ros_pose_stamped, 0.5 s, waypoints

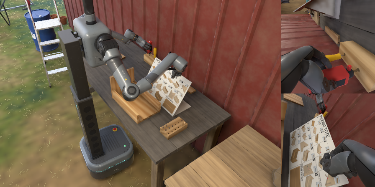R 479 -354 1088, 0 -1 -100, 57 82 0, 0, tips 38 63 102, 25 42 64, 6 40 65, -13 37 60. L 654 335 954, 79 3 -62, -3 100 1, 33, tips 17 -22 123, 26 -71 124, 6 -73 125, -15 -72 121. Base. Camera -319 -1350 2048, 35 67 -66, 88 -48 -1
right_pose: {position: {x: 0.4786, y: -0.3539, z: 1.0884}, orientation: {x: 0.299, y: 0.954, z: -0.002, w: 0.003}}
right_gripper: {position: 0.0000}
right_thumb: {thumb_x: 0.0379, thumb_y: 0.0634, thumb_z: 0.1020}
right_index: {index_x: 0.0247, index_y: 0.0422, index_z: 0.0642}
right_middle: {middle_x: 0.0056, middle_y: 0.0403, middle_z: 0.0649}
right_ring: {ring_x: -0.0130, ring_y: 0.0371, ring_z: 0.0599}
left_pose: {position: {x: 0.6538, y: 0.3351, z: 0.9538}, orientation: {x: -0.011, y: 0.899, z: 0.009, w: 0.438}}
left_gripper: {position: 0.0334}
left_thumb: {thumb_x: 0.0174, thumb_y: -0.0220, thumb_z: 0.1232}
left_index: {index_x: 0.0257, index_y: -0.0708, index_z: 0.1242}
left_middle: {middle_x: 0.0056, middle_y: -0.0730, middle_z: 0.1247}
left_ring: {ring_x: -0.0148, ring_y: -0.0718, ring_z: 0.1214}
base: {forward: 0.0000, left: 0.0000, turn_left: 0.000}

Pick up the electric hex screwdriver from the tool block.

right_pose: {position: {x: 0.4782, y: -0.3541, z: 1.0885}, orientation: {x: 0.299, y: 0.954, z: -0.002, w: 0.003}}
right_thumb: {thumb_x: 0.0377, thumb_y: 0.0640, thumb_z: 0.1017}
right_index: {index_x: 0.0247, index_y: 0.0427, index_z: 0.0643}
right_middle: {middle_x: 0.0056, middle_y: 0.0403, middle_z: 0.0648}
right_ring: {ring_x: -0.0127, ring_y: 0.0372, ring_z: 0.0598}
left_pose: {position: {x: 0.6542, y: 0.3352, z: 1.0287}, orientation: {x: -0.012, y: 0.898, z: 0.006, w: 0.441}}
left_gripper: {position: 0.0188}
left_thumb: {thumb_x: 0.0242, thumb_y: -0.0723, thumb_z: 0.0970}
left_index: {index_x: 0.0228, index_y: -0.0403, index_z: 0.1122}
left_middle: {middle_x: 0.0056, middle_y: -0.0542, middle_z: 0.1174}
left_ring: {ring_x: -0.0138, ring_y: -0.0619, ring_z: 0.1186}
